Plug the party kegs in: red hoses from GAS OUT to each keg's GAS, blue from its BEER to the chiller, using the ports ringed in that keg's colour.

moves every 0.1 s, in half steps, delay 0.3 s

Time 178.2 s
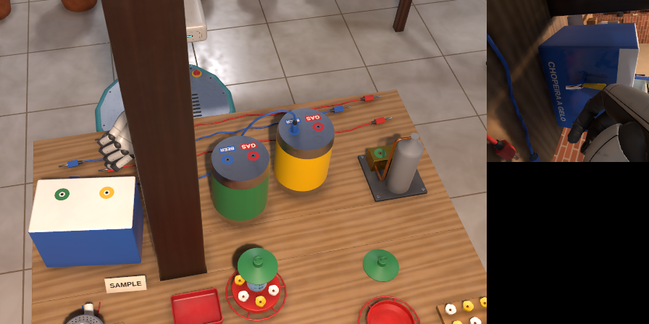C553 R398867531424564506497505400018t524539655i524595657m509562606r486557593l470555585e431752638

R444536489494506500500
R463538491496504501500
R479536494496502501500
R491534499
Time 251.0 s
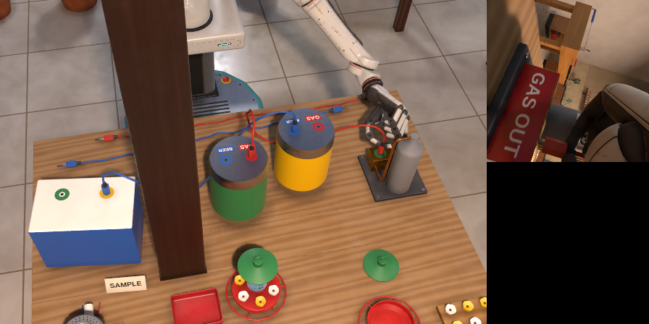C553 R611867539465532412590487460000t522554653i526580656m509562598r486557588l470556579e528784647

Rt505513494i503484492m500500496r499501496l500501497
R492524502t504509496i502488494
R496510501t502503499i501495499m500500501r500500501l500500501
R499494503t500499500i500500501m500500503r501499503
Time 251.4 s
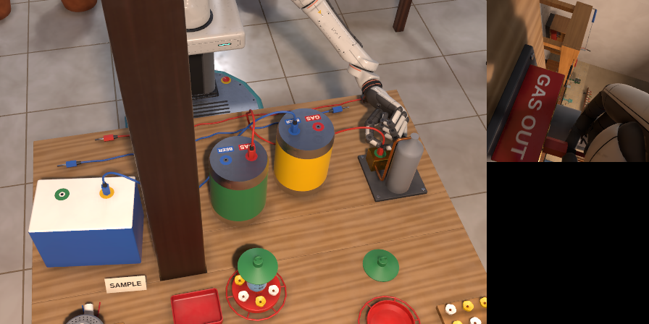C553 R611867539465532412590486459000t521555653i526580656m509562593r486558583l470558575e529785647

R500486500t500499500i500501500
R498484501t500499499i500502499r500500501
R498484501t500498499i500502499
Rt500494500i499506500m500500502r500500501l500499502
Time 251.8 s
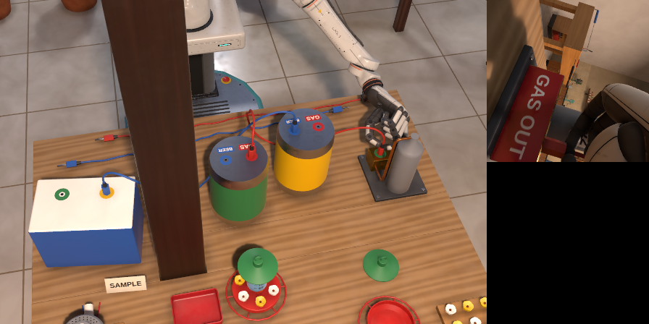C553 R612867540465532412591488459000t521553654i526581657m509562593r487557584l469558575e529784647

Rt502491501i499509500m500500506r500499503l500500503
Rt502492501m500500507l500500504
Rt502495501m500500507r499500503l500501504
Rm500500505r499500503l500500502
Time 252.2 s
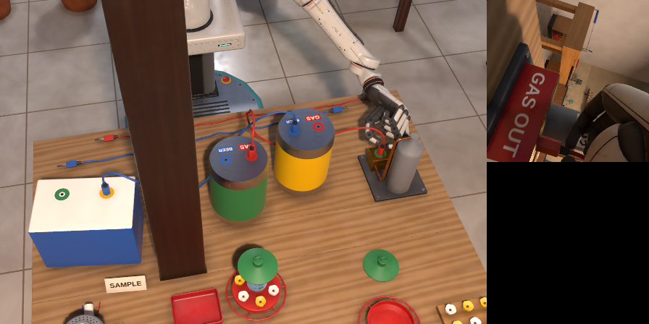C553 R612865539465531412591488459004t521548653i525586656m509562595r487557585l469557577e528783647

R499496509t501497500i500502500r500500503l500500502
R502490527499502498500t500497500i499503500m500500502r500500503l500499502
R501480542498508494500r500500503
R487470550496514489500r500500503l501499501
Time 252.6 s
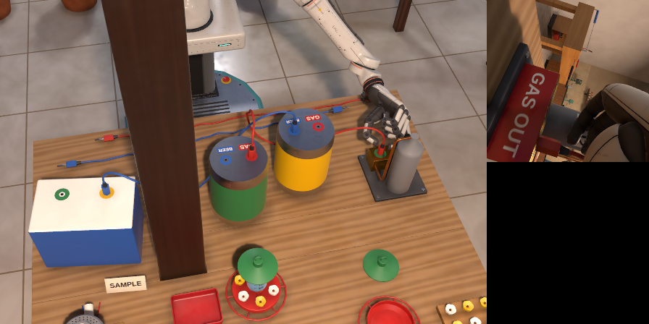C553 R612865539465531412591488459014t524542654i525592656m509562604r486557589l469558581e528783647

R466462551494520483500l501499501
R443452544493528477500l501499501
R424450539491534473500r500501501l501499501
R411450531489536472500
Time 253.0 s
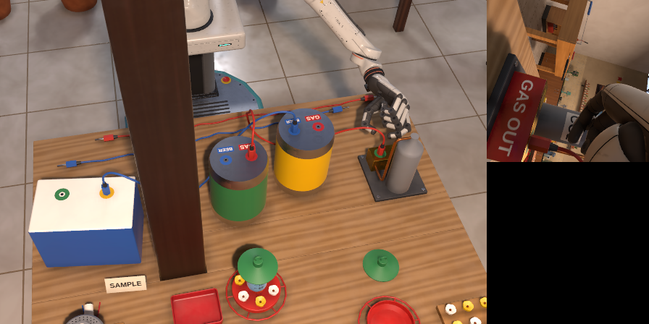C553 R610860549461532414587481454018t524539654i524595656m509562605r486556593l469556583e529780652

R404450527489538472500l500500501
R397452521488540470500
R392454518486540471500
R387456514484540471500
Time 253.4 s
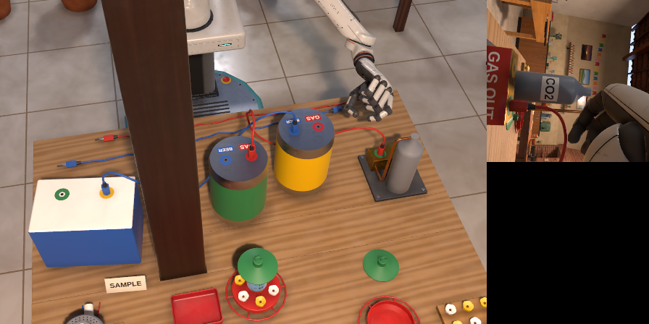C553 R590849558448538423564458436018t524539654i524595656m509562605r486557594l470555584e525768658

R385460510484540470500
R383464509484540470500
R382466505484540471500
R379470502484542471500
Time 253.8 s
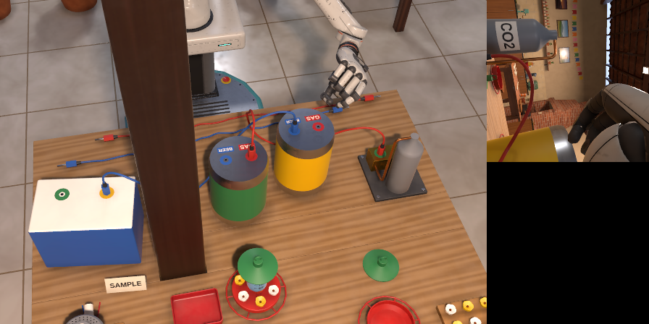C553 R569841561439544433537441428018t524539654i524595656m509562605r486557594l470556585e520762659

R378472500483542472500
R377476498483540474500
R377478496483542474500
R377482496481542475500
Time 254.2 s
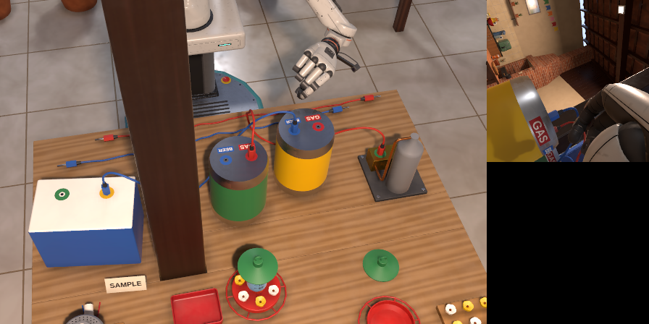C553 R543835562434552446500428430018t524539654i524595656m509562605r486557594l470556585e513755658

R379486495482540476500
R379490495481540479500
R377494496481542479500
R379498495481542479500
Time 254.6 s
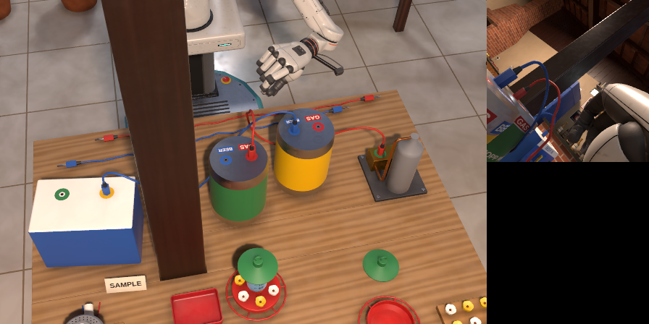C553 R517831562432560458466424445018t524539654i524595656m509562605r486557594l470556585e504749655

R378500493481542481500
R382506492482542483500
R384510493482542483500
R386516493482542483500
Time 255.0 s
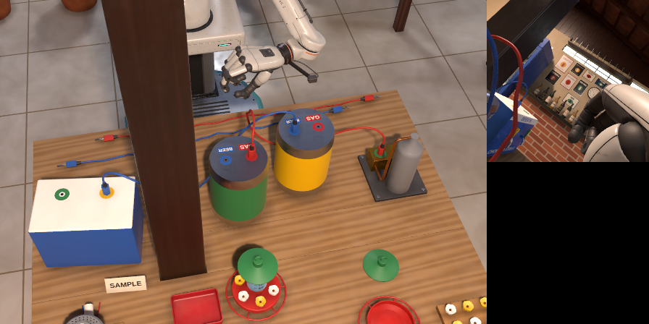C553 R491831561432567469440426470018t524539654i524595656m509562605r486557594l470556585e496746650

R385522489482542485500
R386528486483542487500
R390534485483540487500
R389540483482540485500
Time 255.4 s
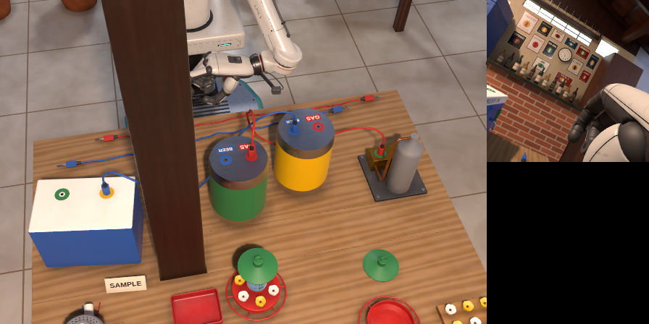C553 R467834560434573481426433501018t524539654i524595656m509562605r486557594l470556585e487745644

R391542483482538485500
R395544481483538487500
R397546481483538487500
R397546481481536487500
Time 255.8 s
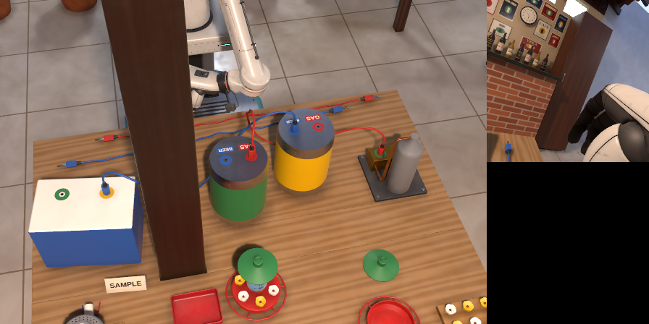C553 R443843556439578491424444533018t524539654i524595656m509562605r486557594l470556585e479749634

R397548481479536486500
R401546481479536486500
R403544481479536486500
R406542482479536488500
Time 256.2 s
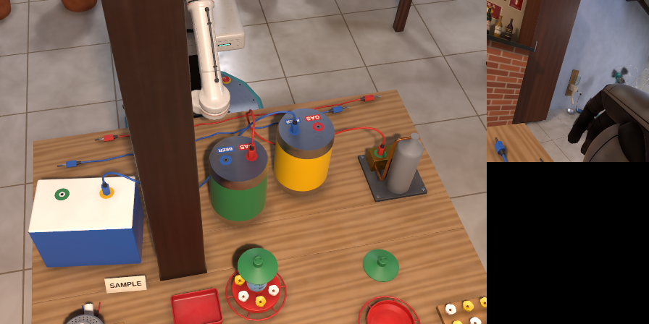C553 R421854552445583497433458561018t524539654i524595656m509562605r486557594l470556585e468756623

R408542483477536488500
R410544483477534488500
R411544485477530488500
R417546489478528490500
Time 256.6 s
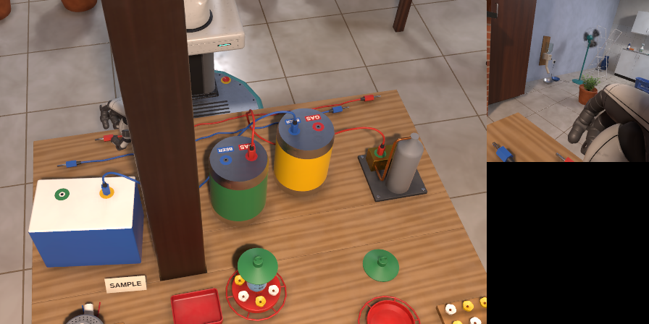C553 R400865547453588498451475584018t524539654i524595656m509562605r486557594l470556585e455765614

R428548492481524494500
R445550493486518494500
R460548494489510497500
R476544497493504498500
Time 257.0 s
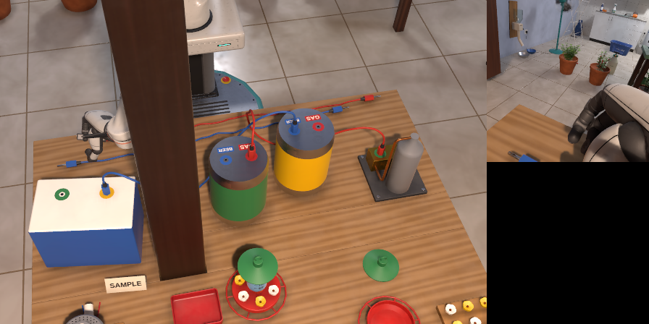C553 R380877544459591495474494596018t524539654i524595656m509562605r486557594l470556585e438779608

R489534499496502499500
R496516501
hold
hold
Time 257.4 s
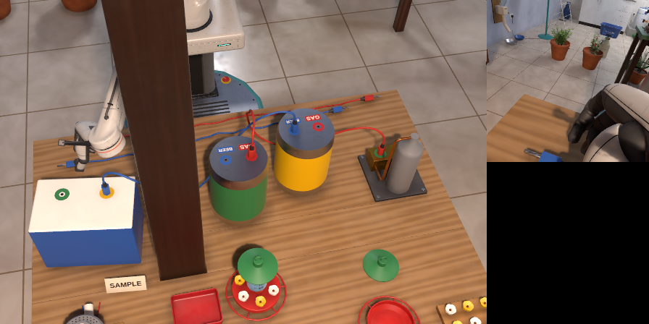C553 R373887542460592493480499598018t524539654i524595656m509562605r486557594l470556585e434786606

hold
hold
hold
R503498501
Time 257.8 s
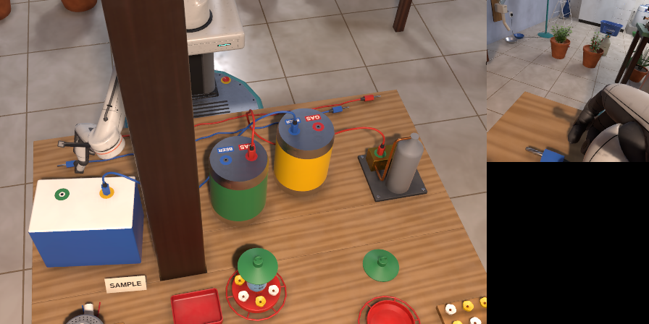C553 R373888542460591492480500598018t524539654i524595656m509562605r486557594l470556585e434787606

hold
R503498501
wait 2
R489508497
R477518493
R479524494
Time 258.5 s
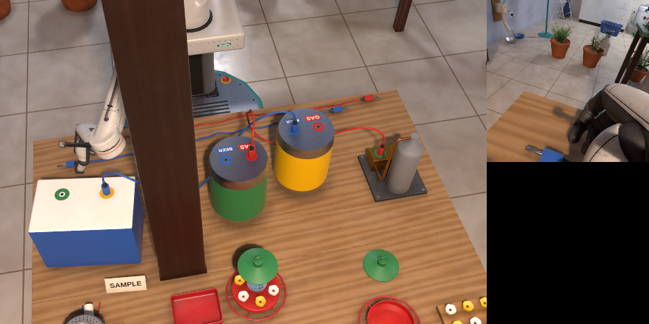C553 R373888542460591492480500598018t524539654i524595656m509562605r486557594l470556585e434787606

R488520495500498500500
R495512497
R500508500
hold
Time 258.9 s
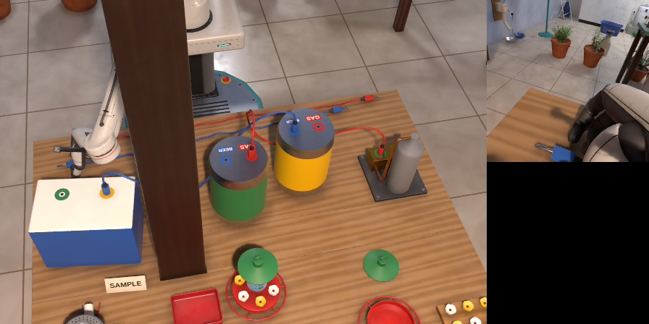C553 R370892541460592493481500598018t524539654i524595656m509562605r486557594l470556585e432792605

hold
hold
Rt500502501i500498501
Rt500505500i500496500
Ri500495500
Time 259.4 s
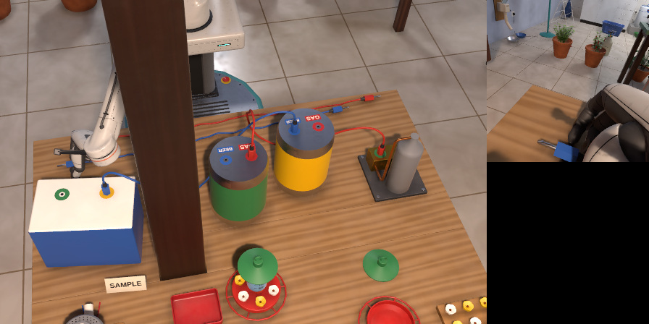C553 R369894540460591492480500598018t524539654i524594656m509562605r486557594l470556585e432794604

Ri500495500
Ri500495500
Rt500501500i500495500
Rt500502500i500495500
Rt500503500i500495500
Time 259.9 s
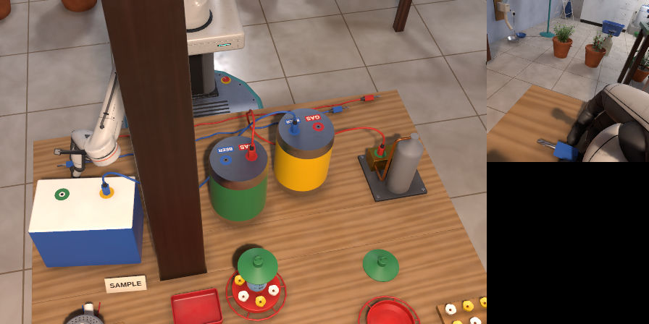C553 R369894540460591492480500598011t524543654i525590656m509561605r486557594l470556585e432794604

Rt500500501i500500501
Rt501508497i502492496m500500499r500500498l501500498
Rt502518492i503483490m500500496r500500496l501500496
Rt503525487i505477485m500500495r500500496
